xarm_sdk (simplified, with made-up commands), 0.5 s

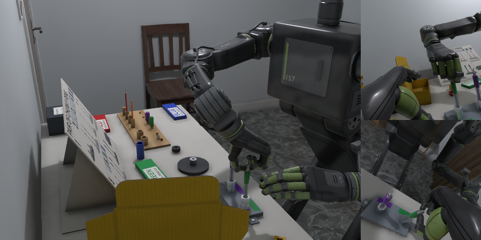R 397 101 119, 0 -1 -100, -95 31 0, 1, tips 18 35 105, 19 57 107, 7 44 71, -10 40 64, -21 39 57. L 397 202 122, 42 -67 -61, -74 14 -66, 96, tips 15 12 123, 21 -106 124, 4 -106 125, -13 -107 122, -28 -104 102. Base. Camera 967 656 600, -51 -76 -40, -83 56 -1
right.set_servo_cartesian([397.3, 100.6, 118.9, -179.9, -0.3, -108.3])
right.set_gripper_position(8)
right.move_thumb(17.9, 34.7, 105.0)
right.move_index(18.5, 57.4, 106.8)
right.move_middle(6.6, 43.7, 71.5)
right.move_ring(-10.1, 40.2, 63.7)
right.move_little(-21.1, 39.5, 57.5)
left.set_servo_cartesian([396.8, 201.5, 121.6, -133.0, -26.3, -125.7])
left.set_gripper_position(850)
left.move_thumb(15.0, 12.0, 123.1)
left.move_index(21.1, -105.7, 124.2)
left.move_middle(4.0, -106.2, 125.3)
left.move_ring(-12.6, -106.9, 121.5)
left.move_little(-28.1, -104.4, 102.2)
base.move(0.0, 0.0, 0.0)

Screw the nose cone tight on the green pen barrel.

right.set_servo_cartesian([400.2, 97.2, 118.9, -180.2, 0.0, -160.4])
right.set_gripper_position(0)
right.move_thumb(18.4, 42.6, 102.1)
right.move_index(20.6, 48.9, 103.7)
right.move_middle(6.6, 43.8, 65.7)
right.move_ring(-10.1, 40.0, 59.2)
right.move_little(-20.9, 39.5, 53.4)
left.set_servo_cartesian([396.8, 200.6, 121.8, -133.0, -26.2, -125.7])
